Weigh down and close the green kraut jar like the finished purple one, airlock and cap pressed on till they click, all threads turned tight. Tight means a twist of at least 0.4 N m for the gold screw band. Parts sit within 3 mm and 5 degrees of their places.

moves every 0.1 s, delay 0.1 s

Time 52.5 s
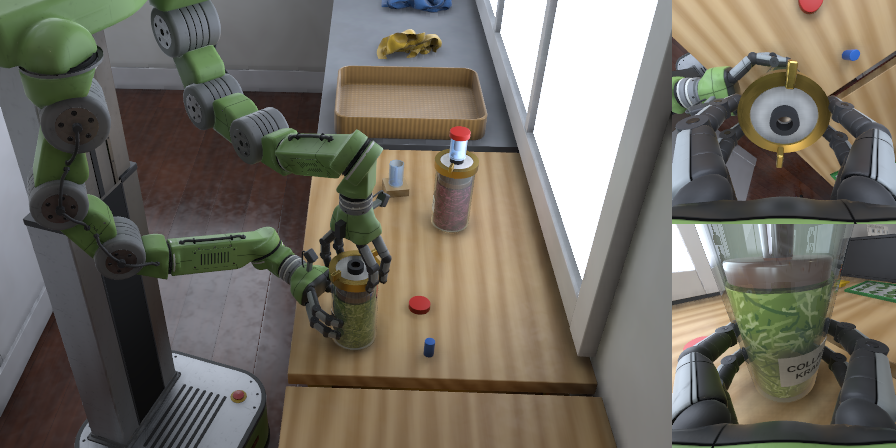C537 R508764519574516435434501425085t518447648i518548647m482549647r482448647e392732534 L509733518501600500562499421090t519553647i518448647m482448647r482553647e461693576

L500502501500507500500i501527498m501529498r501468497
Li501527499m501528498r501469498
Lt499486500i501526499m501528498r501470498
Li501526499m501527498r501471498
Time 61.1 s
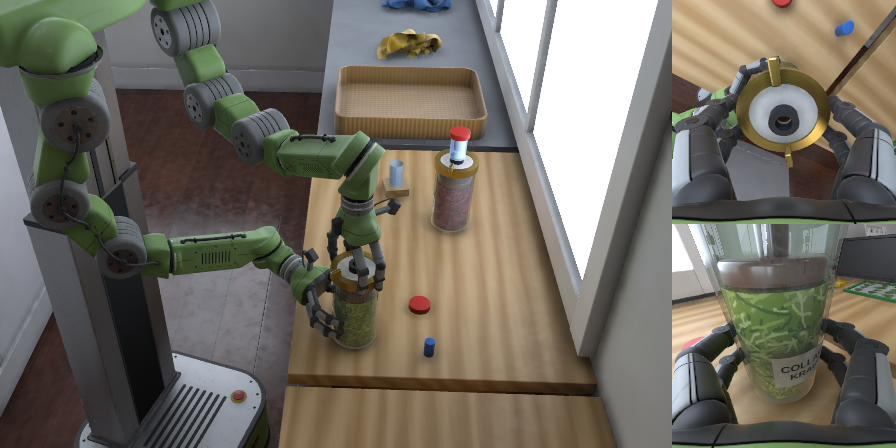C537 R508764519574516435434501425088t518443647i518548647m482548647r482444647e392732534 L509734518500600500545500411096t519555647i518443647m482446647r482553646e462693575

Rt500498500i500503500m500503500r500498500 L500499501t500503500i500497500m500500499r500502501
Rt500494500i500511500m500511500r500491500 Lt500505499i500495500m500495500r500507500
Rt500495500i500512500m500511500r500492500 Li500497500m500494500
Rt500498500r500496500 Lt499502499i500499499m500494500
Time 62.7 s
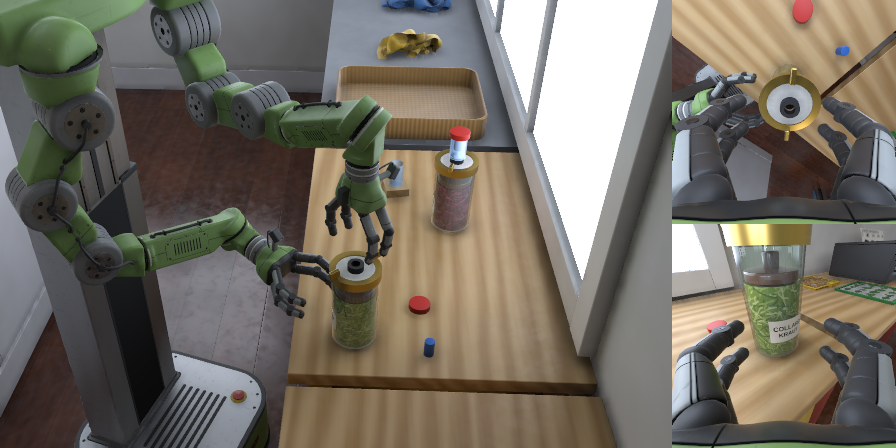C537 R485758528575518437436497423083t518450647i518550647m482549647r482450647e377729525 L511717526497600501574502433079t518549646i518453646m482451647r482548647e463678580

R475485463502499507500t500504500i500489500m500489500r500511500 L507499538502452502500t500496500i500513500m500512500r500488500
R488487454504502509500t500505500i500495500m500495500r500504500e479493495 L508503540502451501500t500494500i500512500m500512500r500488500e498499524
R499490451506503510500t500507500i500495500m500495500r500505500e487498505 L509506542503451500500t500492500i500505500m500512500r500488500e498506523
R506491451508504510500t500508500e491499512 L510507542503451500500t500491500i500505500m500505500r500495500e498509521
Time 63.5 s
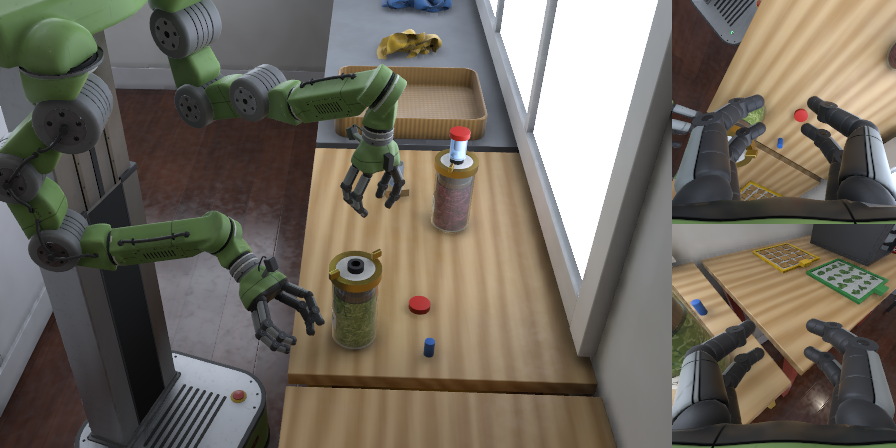C537 R484751488562549438432494427059t518461647i518536647m482535647r482464647e369725534 L519721561496600500572503569041t518532646i518475646m482475645r482524645e460681600

R517494450509507509500 L509508541503450499500t500491499i500509498m500508498r500493498e497509518
R516496450509506509500 L509508541502451499500t500502501i500491502m500490502r500511502e499512517
R516496450509506508500 L509509541502451499500m500493502e499510517
R517496450509506506500 L509509542502450500500t500503501i500492502r500508502e500508516
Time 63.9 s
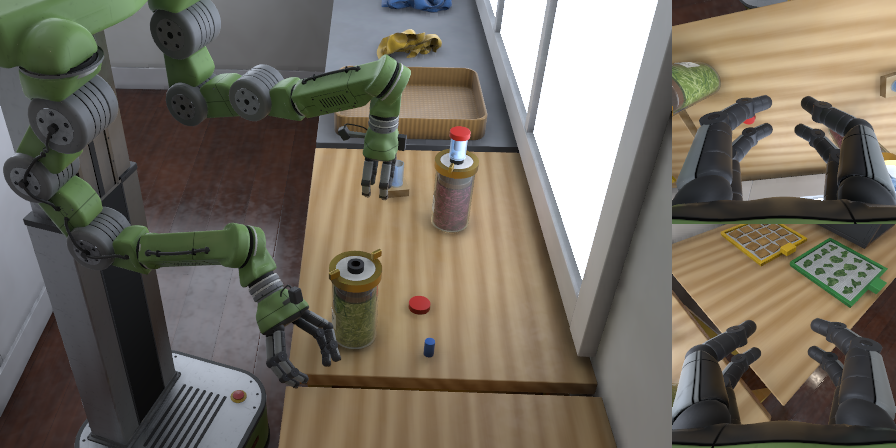C537 R492749466549564441426494433060t518462647i518538647m482538647r482463647e390724531 L524725579497600500505500600037t518528646i518475646m482474646r482526646e458686608

R518498451509506505500 L508509542502450500500e501509515
R518499453509505504500e529494482 L508508541502450499500m500499500e501510515
R517499455509505503500 L509508541502451499500e502509514
R514499462508505503500 L508508541502451499500
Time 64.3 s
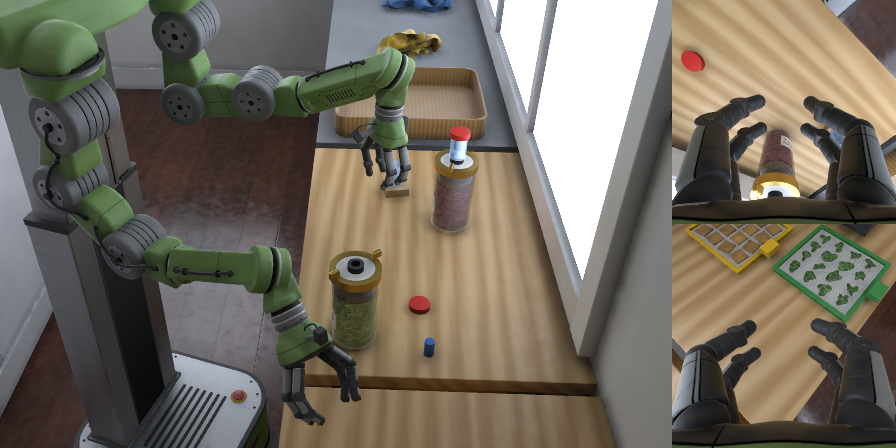C537 R499750446541574447422499438060t518462647i518538647m482538647r482462647e409720519 L528729597497600500435499576042t518529647i518471647m482471647r482529647e458690615

R510498473505504502500 L508509541502450499500
R505499485503502501500 L508509541501450499500
R501498494 L508509542501451499500
Re500485500 L508509542501451499500e508513513
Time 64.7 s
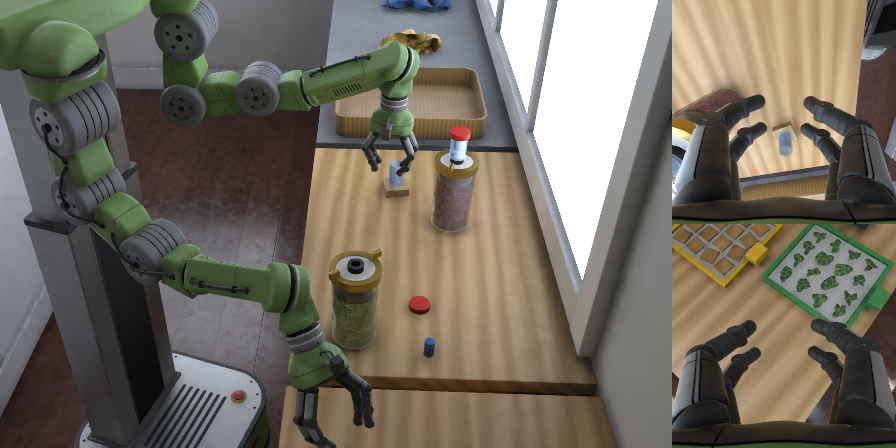C537 R502750438537578450419500441060t518462647i518538647m482538647r482462647e416716512 L533734617498600500400498500042t518529647i518471647m482471647r482529647e458689622

L508509541501450499500
L508511540501450499500
L508512539501451499500
L509511538501451499500
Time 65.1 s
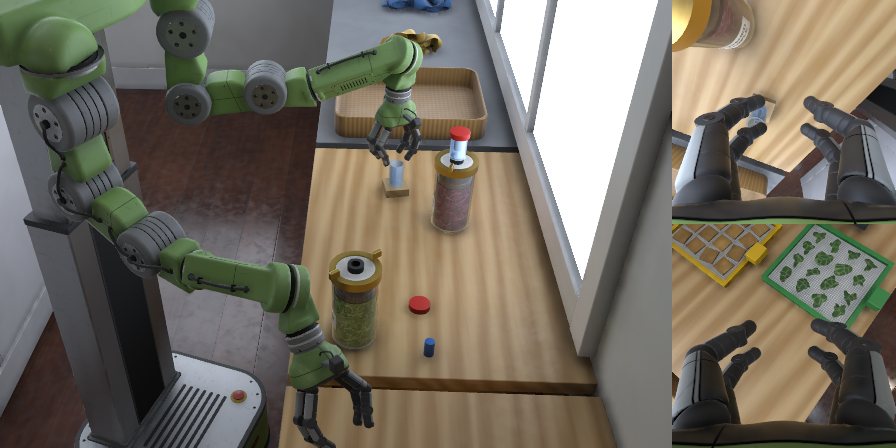C537 R502750438537578450419500441060t518462647i518538647m482538647r482462647e416713512 L536738632499600499421498438042t518529647i518471647m482471647r482529647e461691628

L508513537502451499500e508501513
L506514533502454499500e507503511
L504516526501460499500e505504509
L503517518501471499500
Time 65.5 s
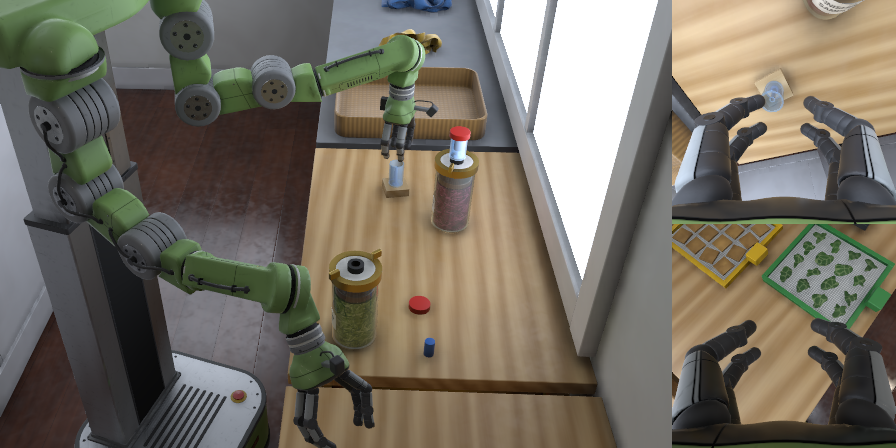C537 R502750438537578450420500441060t518462647i518538647m482538647r482462647e416713512 L540745647499600500479499402042t518529647i518471647m482471647r482529647e464691633

R499500500 L501518510501483499500
L500514503501492499500
hold
hold
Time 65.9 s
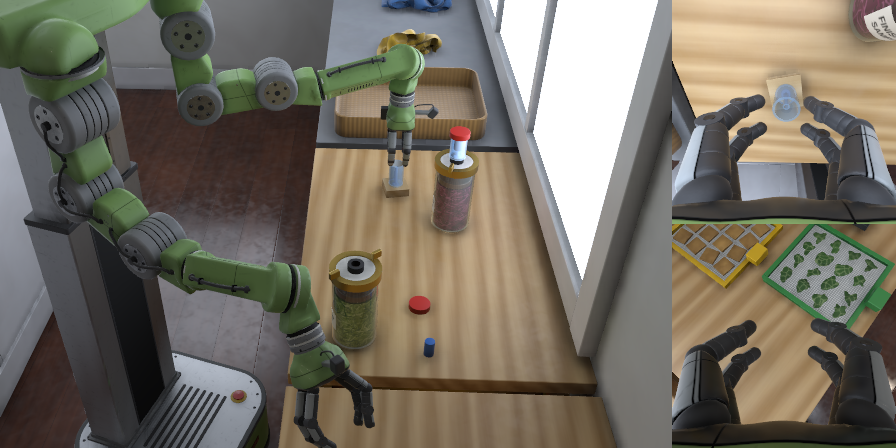C537 R503750438537578450419500441060t518462647i518538647m482538647r482462647e416713512 L540751650499600500495500400042t518529647i518471647m482471647r482529647e465694634

hold
hold
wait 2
R498499500 L499499499
hold
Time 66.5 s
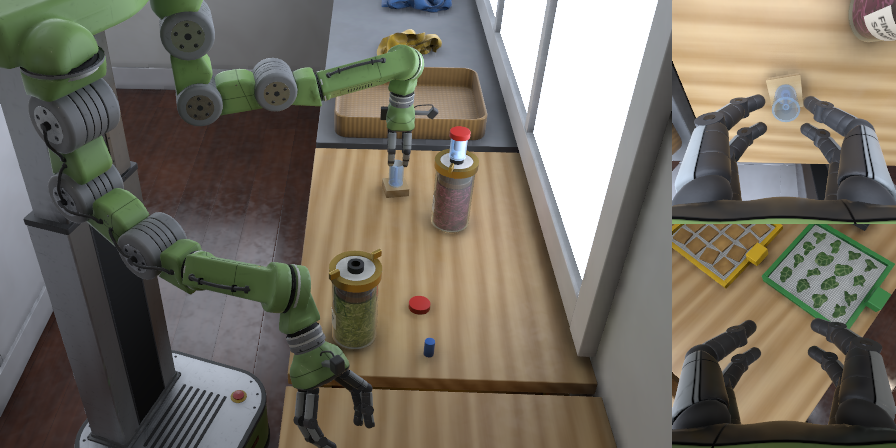C537 R502750438537578450420500441060t518462647i518538647m482538647r482462647e416713512 L540751649500600501495501400042t518529647i518471647m482471647r482529647e465694634

hold
hold
L498507499
L498515499
L498518499499500500500
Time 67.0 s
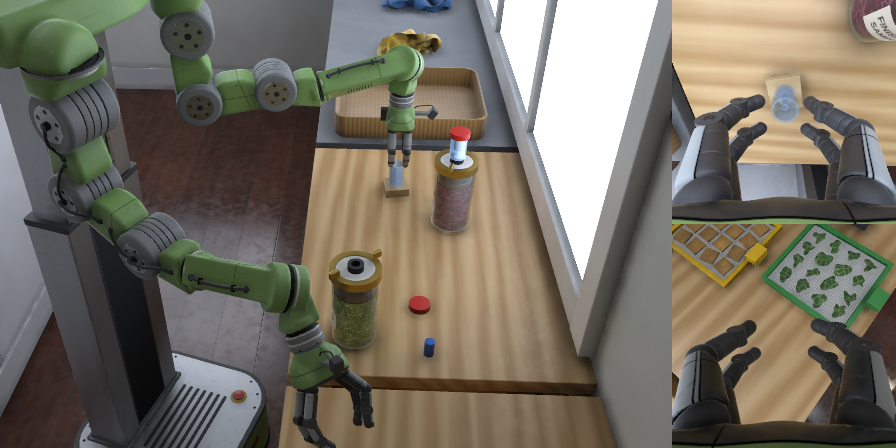C537 R502750438537578450419500441060t518462647i518538647m482538647r482462647e416713513 L540754649500600501495501400042t518529647i518471647m482471647r482529647e464695634

L498517499t500497500i500503500m500503500r500497500
L498516499t500492500i500509500m500509500r500491500
L498515499t500488500i500512500m500512500r500488500
L498508500t500489500i500512500m500511500r500488500
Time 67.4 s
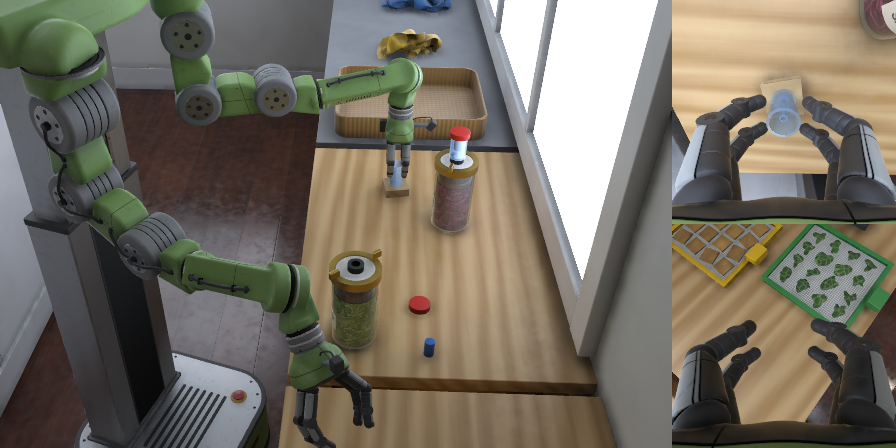C537 R502750438537578450419500441060t518462647i518538647m482538647r482462647e416713513 L540761649499600500495500400032t518524647i518476647m482476647r482524647e464698634

L498502500t500492497i500513496m500512496r500488496
L499499500t500482492i500526488m500526488r500474488
Lt500475487i500535479m500535480r500466480
Lt500480491i500529485m500527486r500472486
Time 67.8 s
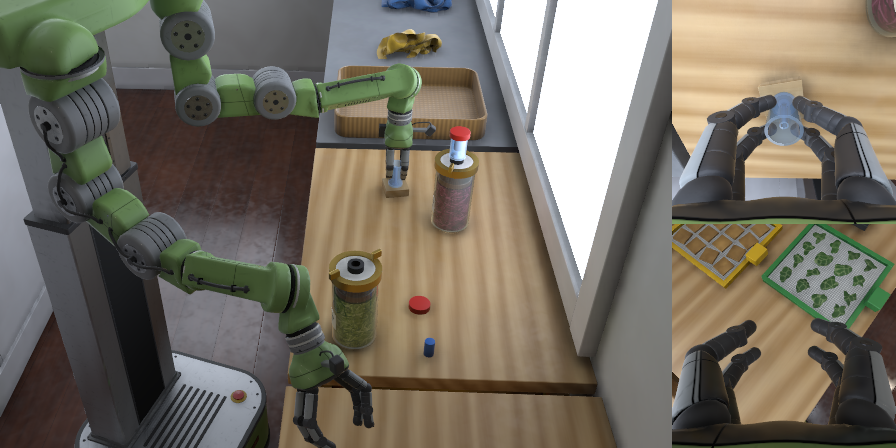C537 R502750438537578450419500441060t518462647i518538647m482538647r482462647e416713513 L540762649500600500495500400014t519515645i518485646m482486645r482515645e464699634

Lm500526486r500472485
Lt499482491m500525487r500473486
hold
Lt499483492i500528486m500524488
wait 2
L499498500
L499492500i500527486r500474487
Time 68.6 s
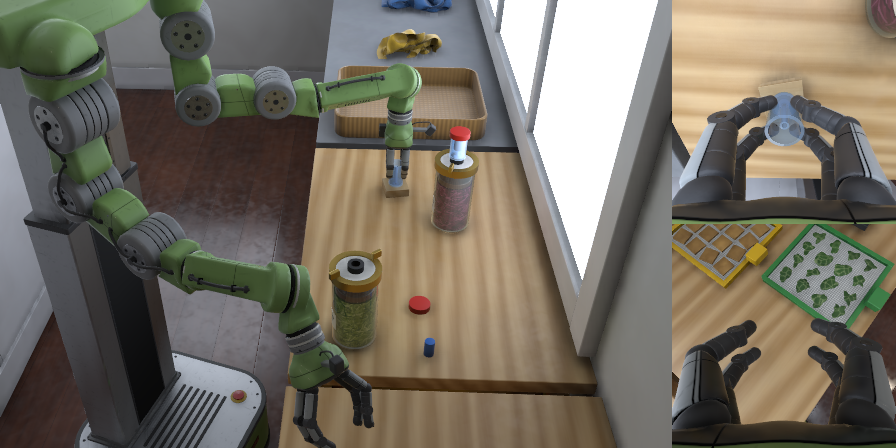C537 R502750438537578450419500441060t518462647i518538647m482538647r482462647e416713513 L540762649500600500495500400013t519514645i518485645m482487645r482515645e464699634

L499486500
L498482500
L498481500
L499483500
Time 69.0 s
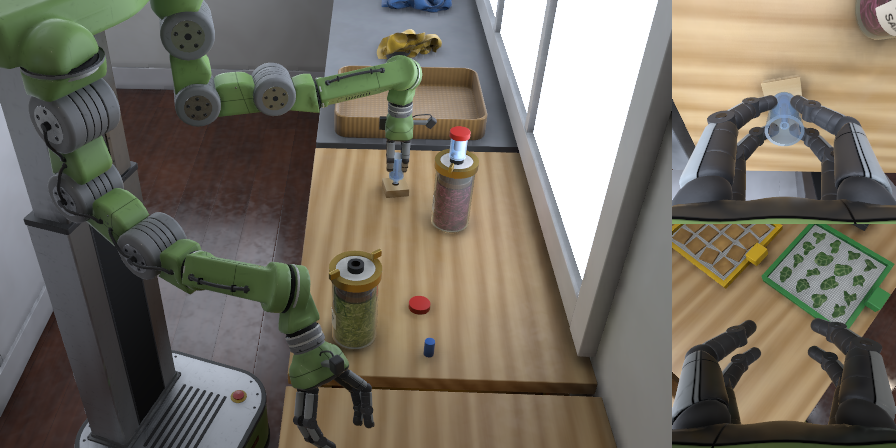C537 R502750438537578450419500441060t518462647i518538647m482538647r482462647e416713513 L540754649500600500495500400013t519514645i518485645m482487645r482515645e464696634

L499486500
L499492500
L499497500
hold
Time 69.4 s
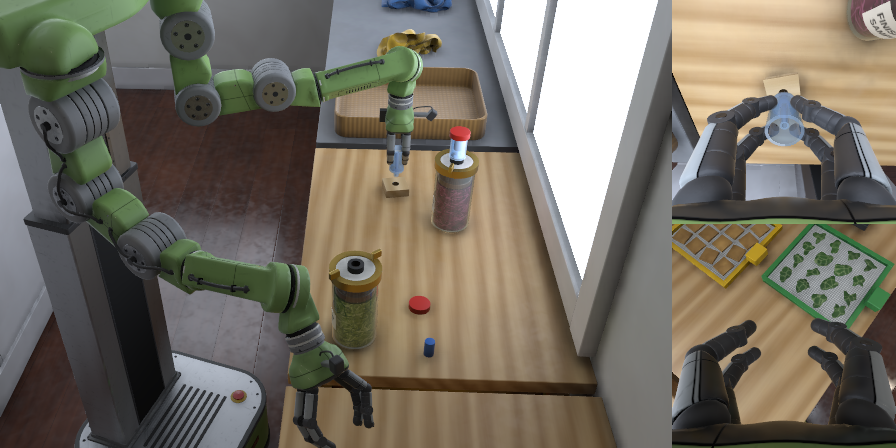C537 R502750438537578450419500441060t518462647i518538647m482538647r482462647e416713513 L540752649500600500495500400013t519514645i518485645m482487645r482515645e464694634

hold
L496495491500503500500
L494490480500507500500
L493484468500511501500e496497488
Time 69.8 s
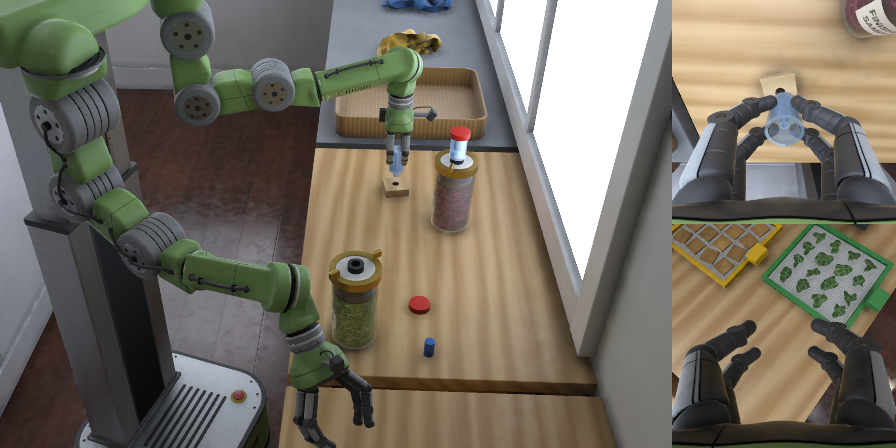C537 R502750438537578450419500441060t518462647i518538647m482538647r482462647e416713513 L539750645500600500490500400013t519514645i518485645m482487645r482515645e462693632

L491480459500513502500t498480490i501531483m501527485r501470484e497498485
Re500496500 L489478454500515502500t498477488i501535480m501531483r501467481e497500483
L489477452500516503500t499475485i501538476m501534479r501463477e499498483
L489477452500516503500t499475486i501538477m501534479r501464478e501495483
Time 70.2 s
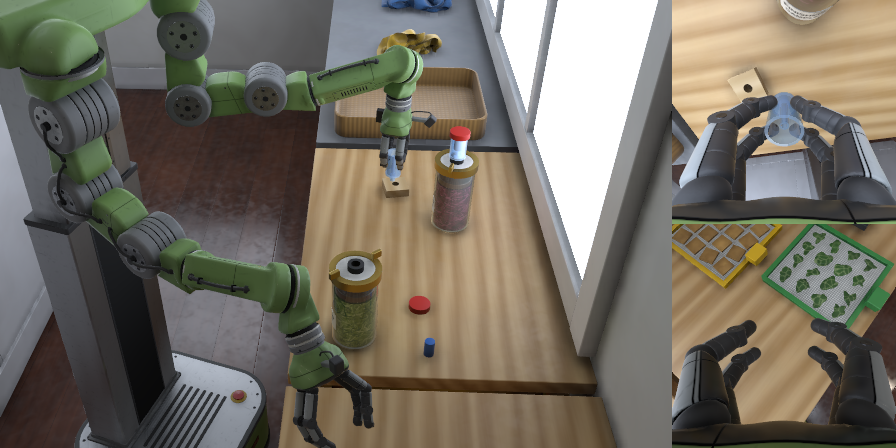C537 R502750438537578450419500441060t518462647i518538647m482538647r482462647e416712513 L535741625497600501468500405013t519514645i518485645m482487645r482514645e460693625

L489477452500515502500i501537477m501534479r501464478e502493483
L488478451499515502500i501538476m501535478r501463477e502491482
L488478451499515502500i501538475m501535478r501463476
L489478452499515502500i501538476m501535478r501463477
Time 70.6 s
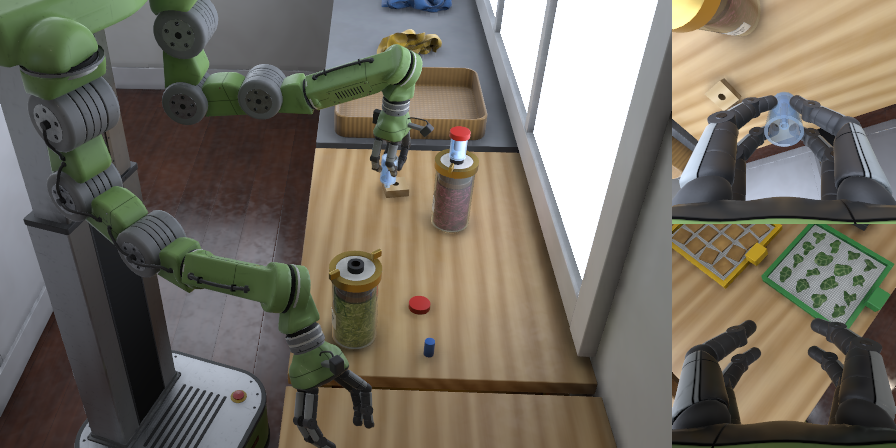C537 R502750438537578450419500441060t518462647i518538647m482538647r482462647e416712513 L529730601495600502445499416012t519513644i518485645m482487645r482514645e460689617

L488477452499515502500i501538476m501535478r501463476
L488478452499515502500t498478488i501535479m501532481r501466479e505485480
L488479452499515501500t498477487i501537478m501533480r501464478
L488479452499515501500t498475486i501539475m501535478r501463476
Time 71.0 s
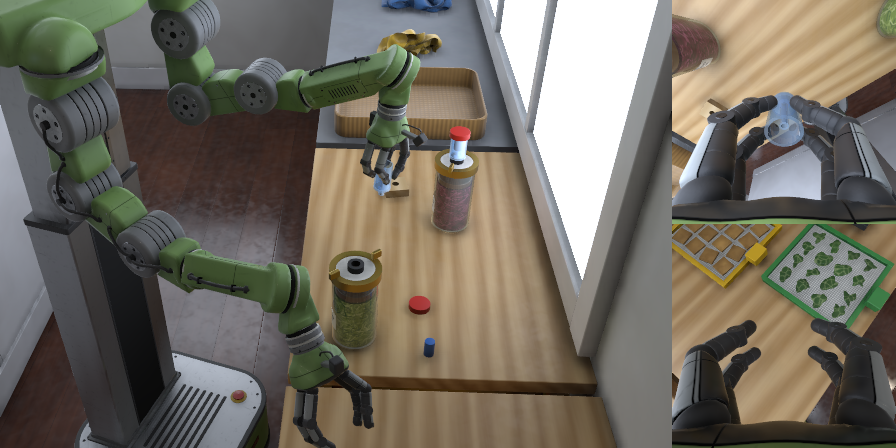C537 R502750438537578450419500441060t518462647i518538647m482538647r482462647e416712513 L525722583494600503429498429012t519513644i518485645m482487645r482514645e460682609

R499499501 L487478452499515501500t498478488i502536479m502532481r502466480
L487479452499514501500t498483492i502529485m502525487r502473486
L487480452499515501500t498482491i502530484m502527486r502471485
L487482452498516500500t498483492i502529485m502525487r502472486
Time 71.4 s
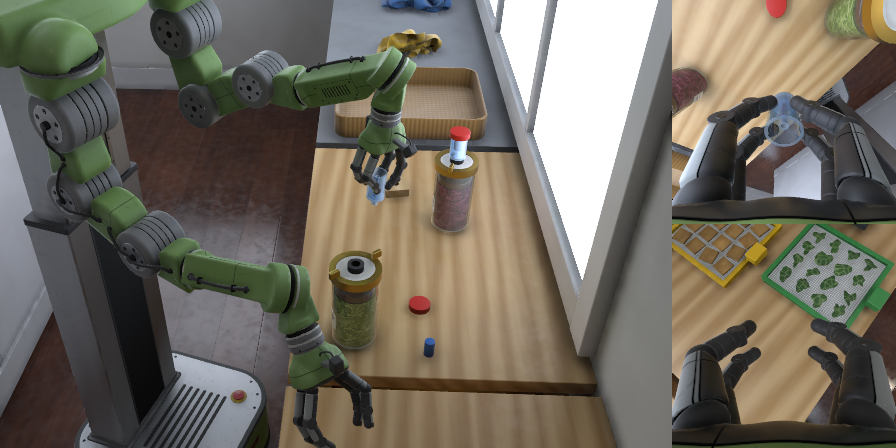C537 R502750438537578450419500441060t518462647i518538647m482538647r482462647e416712513 L520713561493600504415496447013t519514645i518485645m482487645r482514645e462672599

L487484452498516500500t499480490i502532482m502529484r502469483
L486486452498516500500t499477488i502536479m502532481r502466480
Re501499499 L486489452498517499500t499474485i502539475m502536478r502462476e504498471
L487495455497518498500t498475486i502538476m502535478r502463476
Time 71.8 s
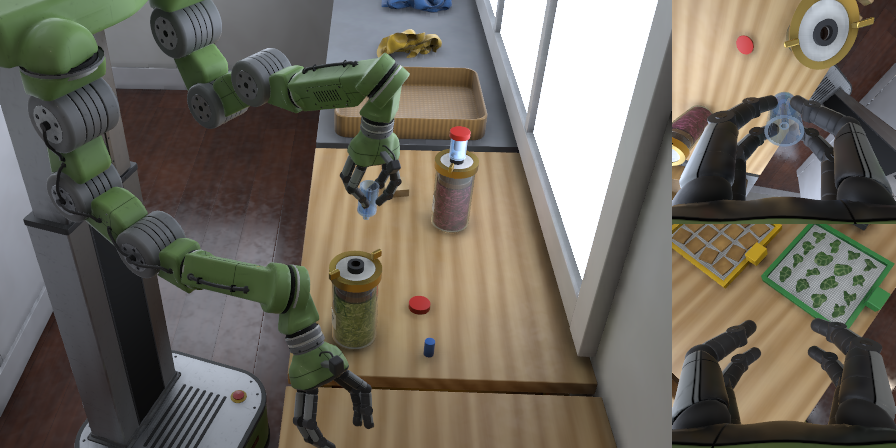C537 R502750438537578450419500441060t518462647i518538647m482538647r482462647e415712513 L514707539494600504405496470012t519514645i518485645m482487645r482514645e463667586

L487501459496518497500i502538476m502535479r502463477
L488506464496517497500i502538477m502534479r502463477
L489509469497515497500i502538477m502534479r502463477
L493513479498511497500i502538477m502534479r502463477e498513488
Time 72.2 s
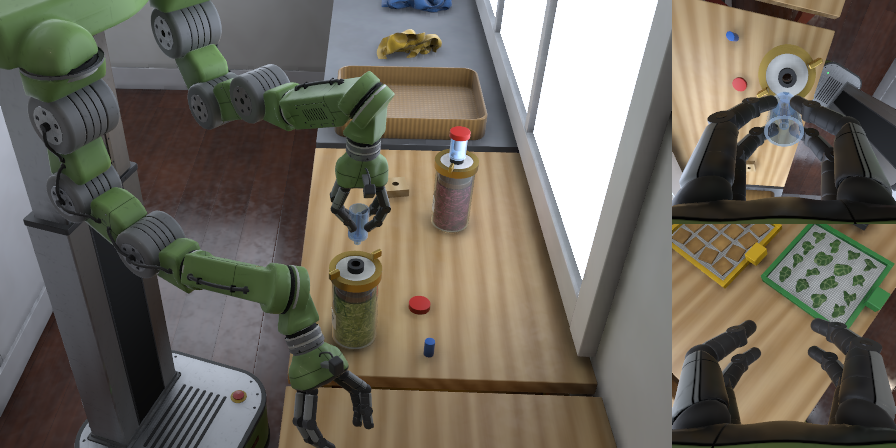C537 R502750438537578450419500441060t518462647i518538647m482538647r482462647e415712513 L509709522498600502400498496012t519514645i518485645m482487645r482514645e462672576

L496514490498506498500i502538477m502534479r502463477e498510497
L498510498i502538477m502534479r502463477
Lt498478489i502535480m502531482r502466480
Lt498484492i502527486m502524488r502474486
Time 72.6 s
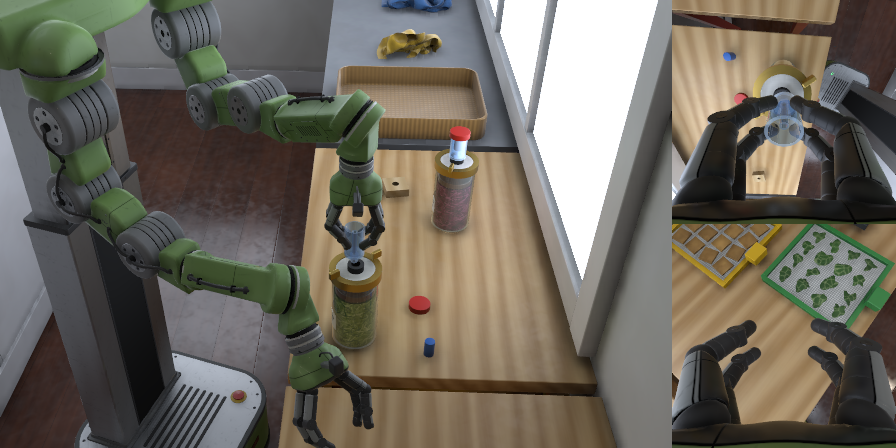C537 R502750438537578450419500441060t518462647i518538647m482538647r482462647e415712513 L509714518500600500400500501013t519514645i518485645m482487645r482514645e461674575

Li502527486m502523488r502474486
Li502528485m502524488r502474486
Lt498482492i502529485m502525487r502473486
L499499503t499481491i502529484m502526487r502472485
Li502529484m502526487r502472485
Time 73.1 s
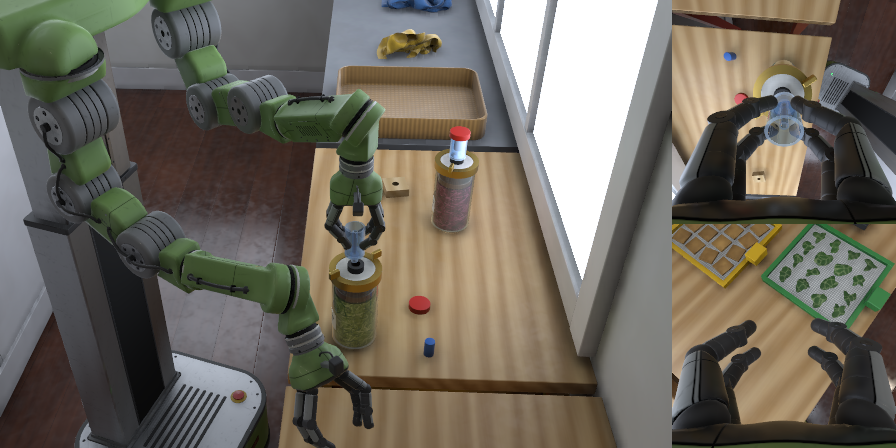C537 R502750438537578450419500441060t518462647i518538647m482538647r482462647e415712513 L509714519500600500400500501013t519514645i518485645m482487645r482515645e461675576

Li502529485m503526487r502472485
Lt498482491i502529485m503525487r503472485
L499500502i503529485m503525487r503472485
Li503528485m503525487r503473485
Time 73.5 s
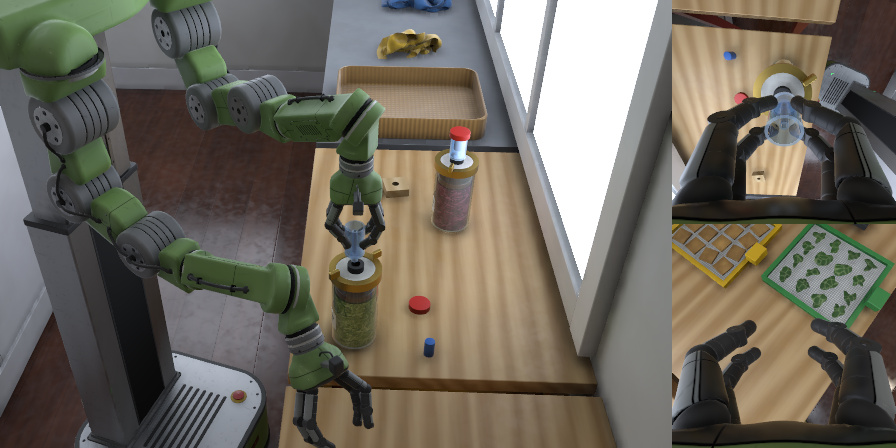C537 R502750438537578450419500441060t518462647i518538647m482538647r482462647e415712513 L509714519500600500400500501013t519514645i518485645m482487645r482514645e461675576

L500500502i503528485m503525487r503473485
L501500502i503528485m503525487r503473485
L501503502i503529485m503525487r503473485
L500507502i503529485m503525487r503472485
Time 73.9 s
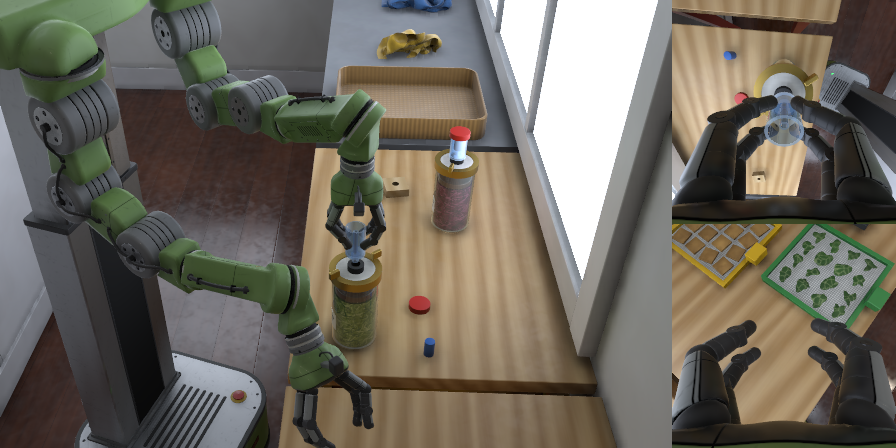C537 R502750438537578450419500441060t518462647i518538647m482538647r482462647e415712513 L509715519500600500400500501013t519514645i518485645m482487645r482515645e462675576

L499510502i503529485m503525487r503472485
L499510501i503529485m503525487r503472485
L499510501i503529485m503525487r503473485
L499511502i503529485m503525487r503473485
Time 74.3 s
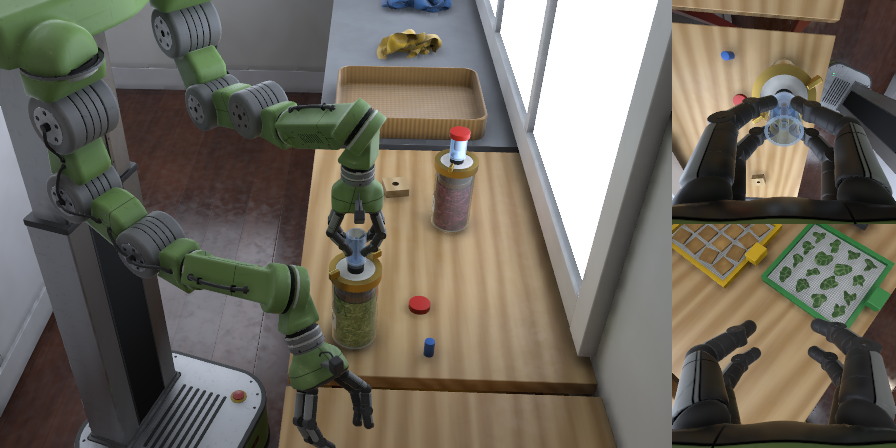C537 R502750438537578450419500441060t518462647i518538647m482538647r482462647e415712513 L509719519500600500400500501013t519514645i518485645m482487645r482515645e462679576

L499511502i503529485m503525488r503473486e500505500
L499512502t499480490i503531483m503527486r503470484e500505501
L499514502t499477488i503535479m503532482r503466480
L500514502t500474486i500539476m500537476r500463477
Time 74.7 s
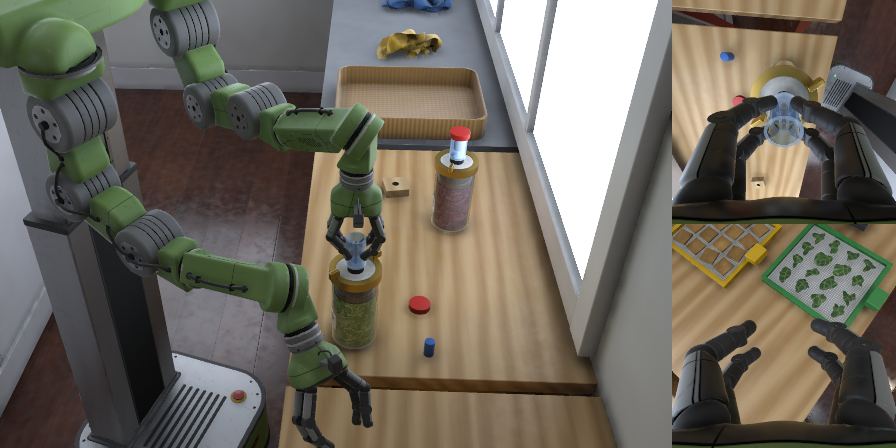C537 R502750438537578450419500441060t518462647i518538647m482538647r482462647e416712513 L509721519501600499400501501013t519514644i518485645m482487645r482514645e461680576

Lt499473484i500540473m500538474r500461474
Li500540474r500461475
Lt499474485
L499511502
L499507502
L499502502
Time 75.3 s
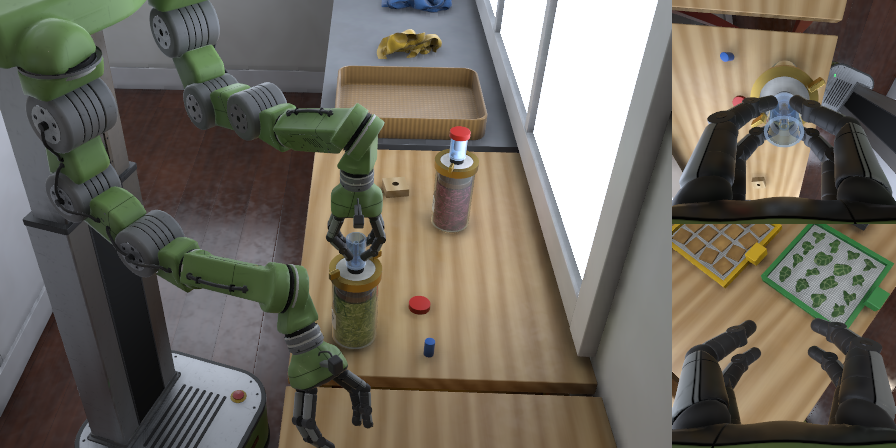C537 R502750438537578450419500441060t518462647i518538647m482538647r482462647e416712513 L509721519501600500400501501012t520513644i518485645m482487645r482515645e462679576

L499498502
L499496502
Lt498476487i500537477m500535478r500463477
Lt498481491i500531483m500529484r500470484
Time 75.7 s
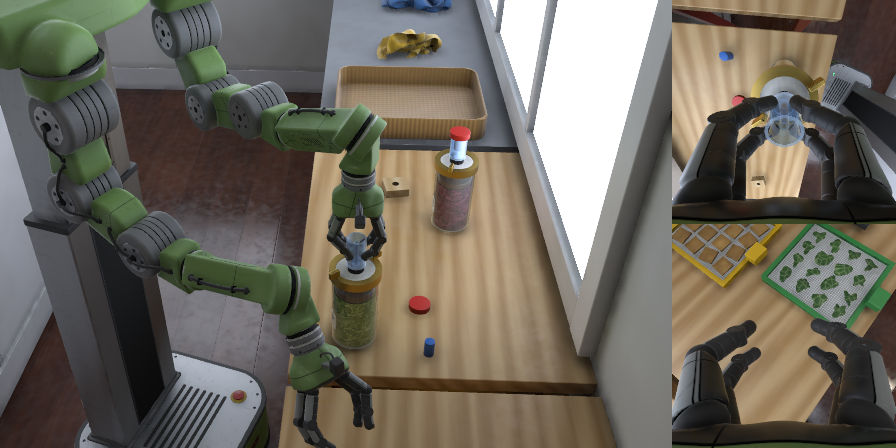C537 R502750438537578450419500441060t518462647i518538647m482538647r482462647e415712513 L510721519500600500400500501012t520513644i518485645m482487645r482514645e461678576

Lt498478488i500535479m500532480r500466480
Lt498475486i500538476m500536477r500463476
Lt499486494i500521490m500520490r500479490
Lt500500499i500501500m500500501r500499500
Lt500501500i500499500m500499500r500501500
Lt500501500i500499500m500499500r500501500
Lt500501499i500499499m500499499r500501499
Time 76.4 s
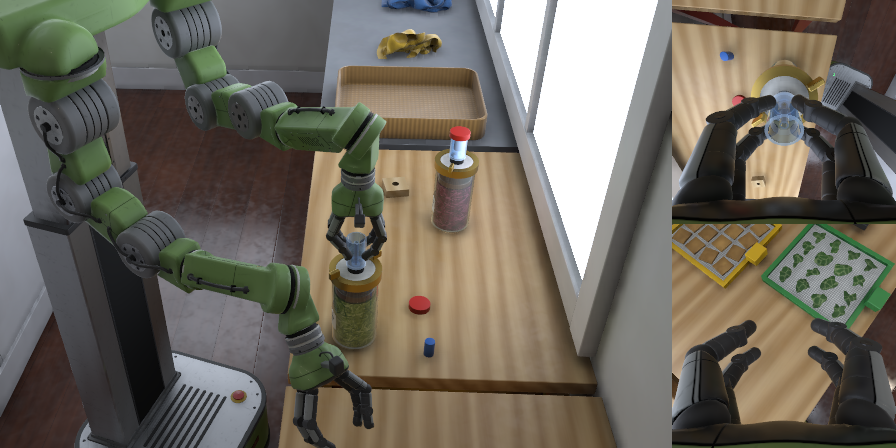C537 R502750438537578450419500441060t518462647i518538647m482538647r482462647e415712513 L509720519500600500400500501018t520516645i518482646m482484646r482517646e461678576

Lt500502499i500499499m500498499r500502499
Lt499508501i500493500m500491500r500507500
Lt499510502i500492501m500489501r500509501
Lt498508502r500507501
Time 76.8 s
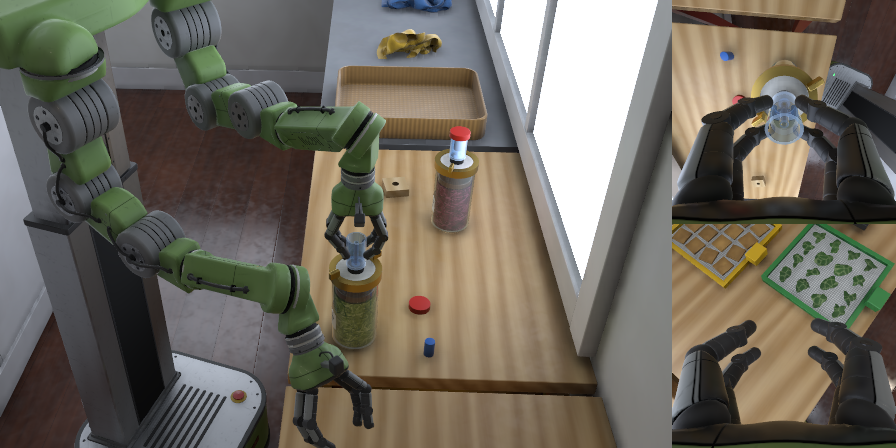C537 R502750438537578450419500441060t518462647i518538647m482538647r482462647e415712513 L509720519500600500400500501030t519523646i518477646m482478645r482523645e461678576

Lt499503501i500497501m500496501r500503501
L499494502
L499485502
L499477502
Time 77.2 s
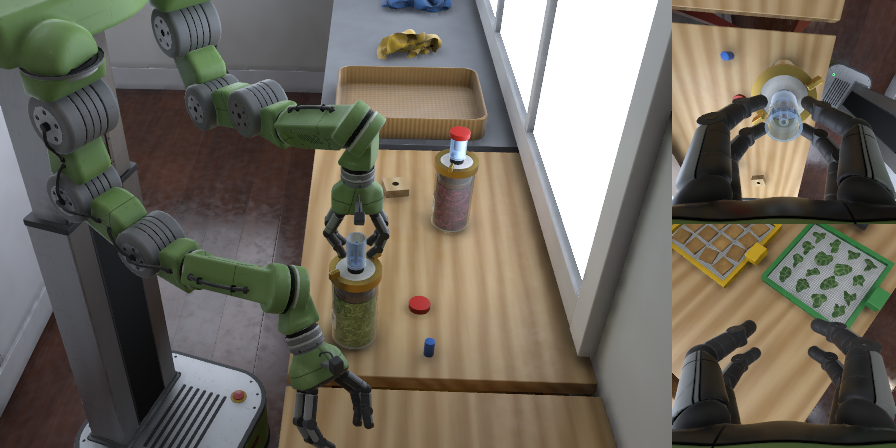C537 R502750438537578450419500441060t518462647i518538647m482538647r482462647e415712513 L509717519500600500400500501036t518526646i518474647m482473646r482526646e461676576

L499474502
L502474500499499501500
L508477496497497501500
L519481490494495502500
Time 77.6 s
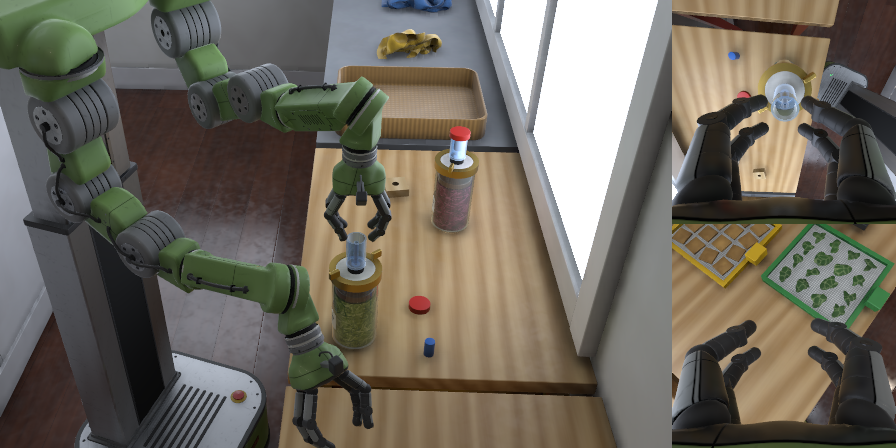C537 R502750438537578450419500441060t518462647i518538647m482538647r482462647e415712513 L511706518499600498400499499036t518526646i518474647m482474646r482526646e463667575

L532486483491491503500e528487490
Re502501499 L540496479488489503500e533496490
L543508479486490501500
L541520482485491498500
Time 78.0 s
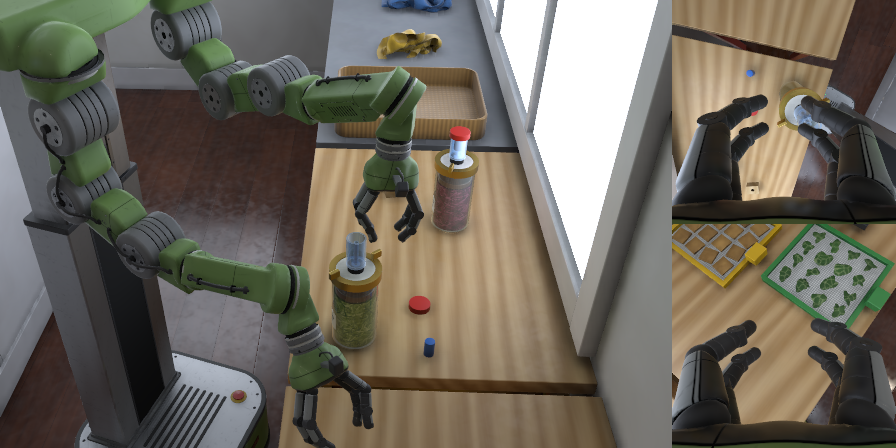C537 R502750438537578450419500441060t518462647i518538647m482538647r482462647e416712513 L527705509496598483401493486036t518526646i518474647m482474646r482526646e476663572

L536531485485492496500
L530539488485493494500
L526544491484494493500
L521548495484494492500
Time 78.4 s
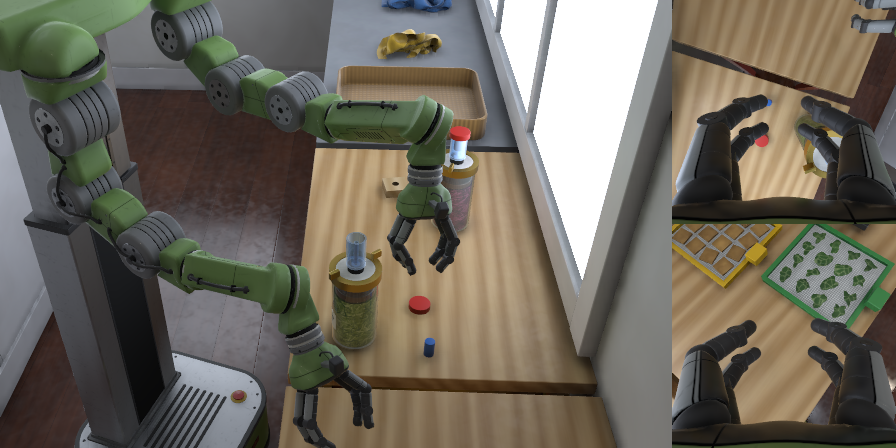C537 R502750438537578450419500441060t518462647i518538647m482538647r482462647e415712513 L541720502504593463403495477036t518526646i518474647m482474646r482526646e480677574

L516551499484494492500
L510554504483494492500
L504554508483494492500
L500551510484495493500
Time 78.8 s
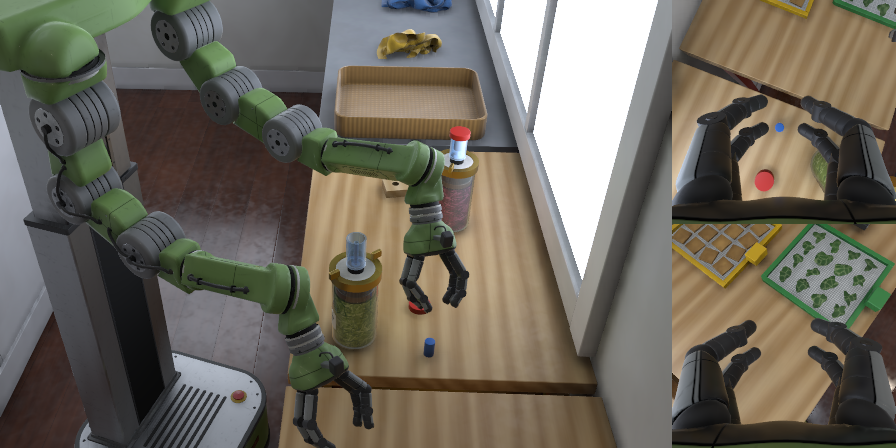C537 R502750438537578450420500441060t518462647i518538647m482538647r482462647e415712513 L547743501517581444405498469036t518526646i518474647m482474646r482526646e475700584

L498545509486496494500
L498537507490497495500
L498528504494498497500
L499518502497499498500
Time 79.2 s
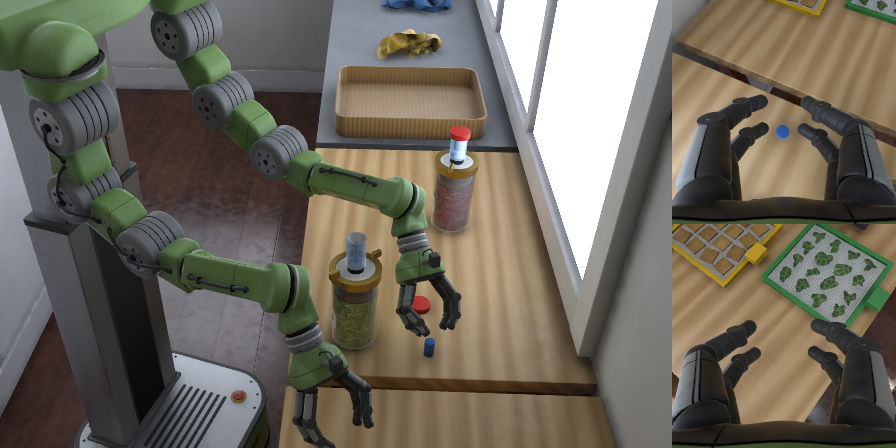C537 R502750438537578450419500441060t518462647i518538647m482538647r482462647e415712513 L547759503525570433406499465036t518526646i518474647m482474646r482526646e469713591

hold
hold
hold
hold
hold
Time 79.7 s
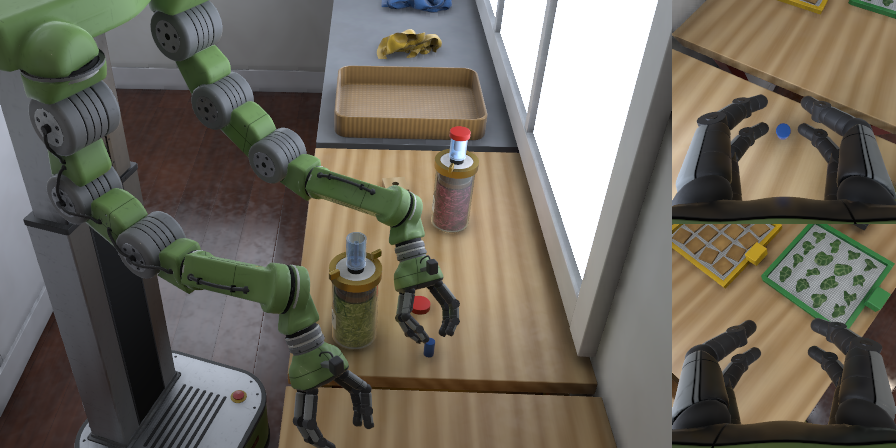C537 R502750438537578450419500441060t518462647i518538647m482538647r482462647e415712513 L547761504525569433406500465036t518526646i518474647m482474646r482526646e468714591

L499505501
L499510501t500497500i500503500m500502500r500498500
L499511501t500492500i500508500m500508500r500492500
L499509502t500497500i500502500m500503500r500498500
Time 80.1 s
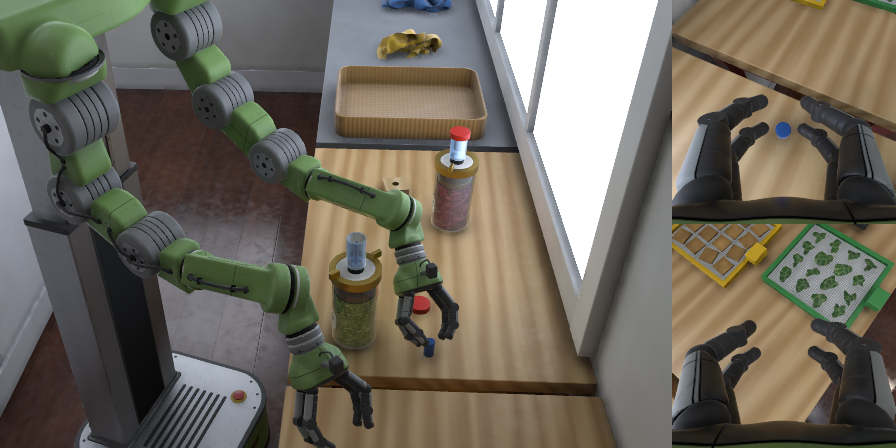C537 R502750438537578450419500441060t518462647i518538647m482538647r482462647e415712513 L547764503525570433406500465030t518523647i518477647m482476646r482523646e468714591

L499505502t500491497i500514496m500514496r500487496
L499501501t500498500i500502500m500502500r500498500
Lt500497501i500504501m500503501r500497501
Lt500499502i500501502m500496502r500504502
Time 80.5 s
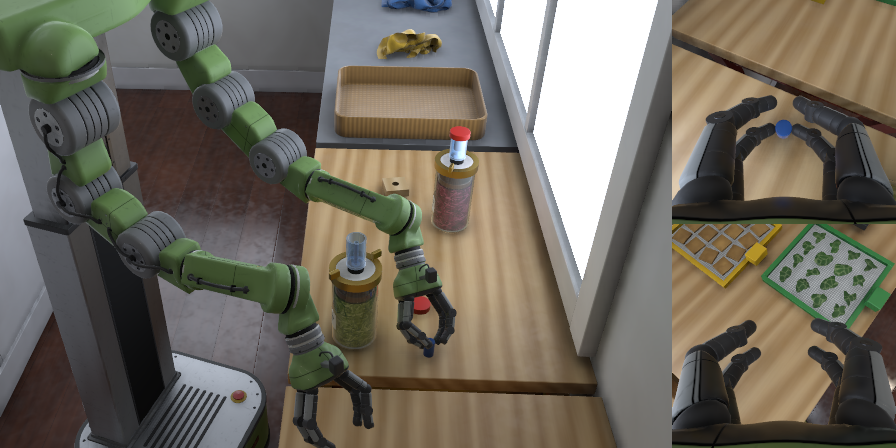C537 R502750438537578450419500441060t518462647i518538647m482538647r482462647e415712513 L547766504525569433406500465019t518518646i518483646m482482646r482518646e468714591

Lt500493497i500512496m500512496r500489496
Lt500480490i500529485m500530485r500470485
Lt500499500i500502500m500502500r500498500
Lt500495499i500507498m500514495r500485495
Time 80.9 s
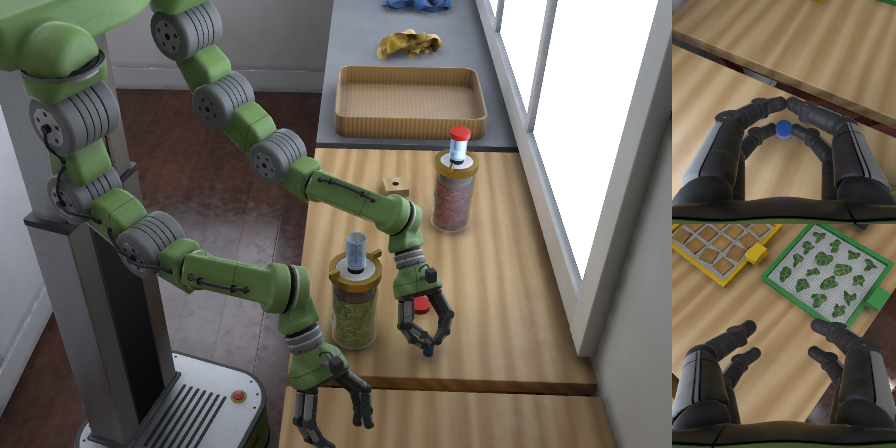C537 R502750438537578450419500441060t518462647i518538647m482538647r482462647e415712513 L547766503525570433406500465000t518508643i518496642m482485645r482516645e468714591

Lt500500501i500499501m500507498r500493498
L499497501t500505503i500490504m500501501r500499501
L499490501t500506503i500489504
L499483501t500505502
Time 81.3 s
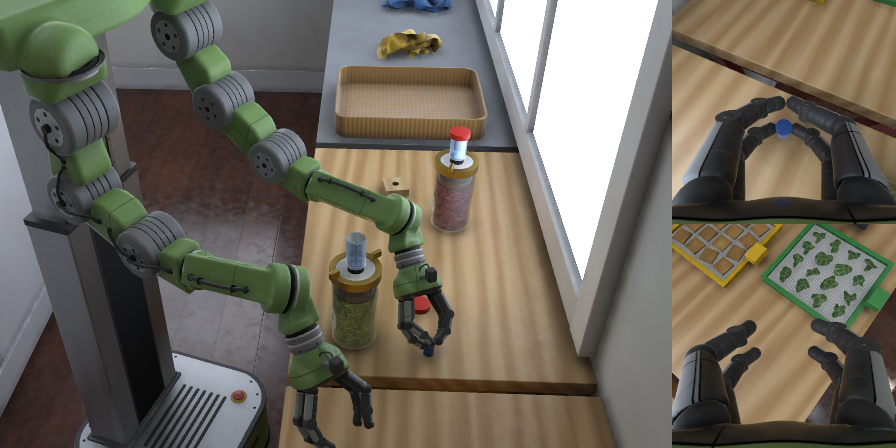C537 R502750438537578450419500441060t518462647i518538647m482538647r482462647e415712513 L547763503526569433406500465011t518514647i518487646m482483647r482517647e468714591

L499481502r500497500
L499484502i500499500
L499490501m500503499r500497499
Lr500497499
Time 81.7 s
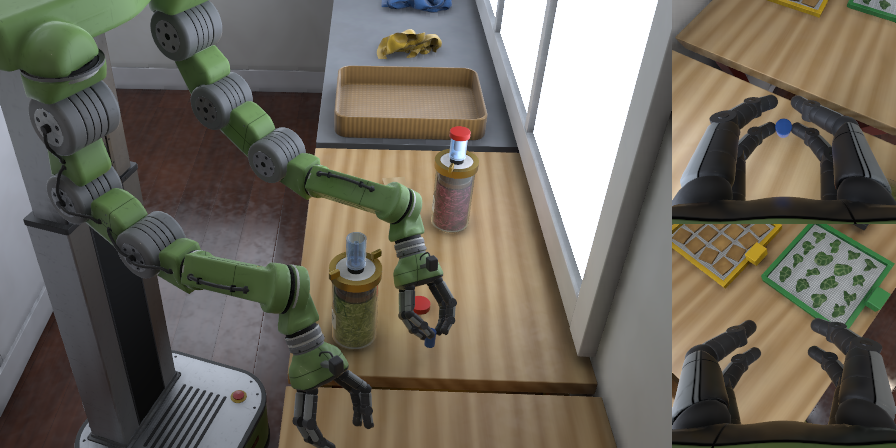C537 R502750438537578450419500441060t518462647i518538647m482538647r482462647e415712513 L547758504526569433407500465014t518515647i518485647m482483647r482517648e468714591

L499499501m500504499r500496499
Lr500496499
L500497501r500496498
L500488503499500501500m500504499
L501477504497499503500m500505499r500496498
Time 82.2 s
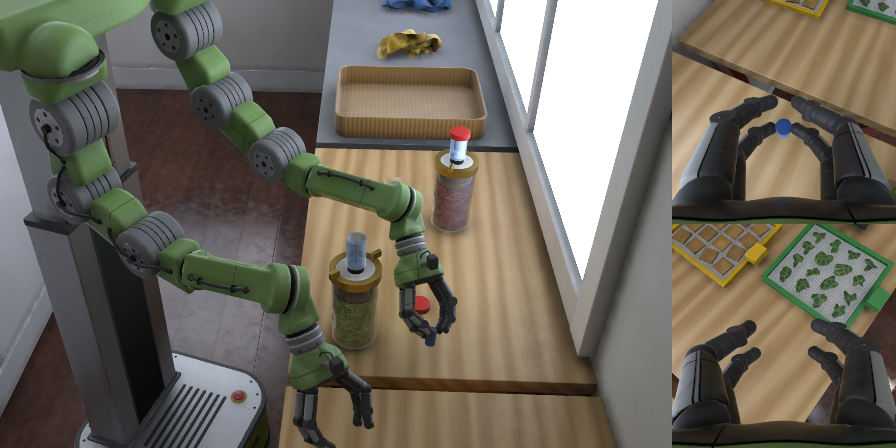C537 R502750438537578450419500441060t518462647i518538647m482538647r482462647e415712513 L547756504525569432406499465014t518515647i518485647m482483647r482516647e468713591

L502465506495498504500m500505498
L503455507495498505500r500495498
L502449508495498506500m500505498
L499447508495497506500m500505498
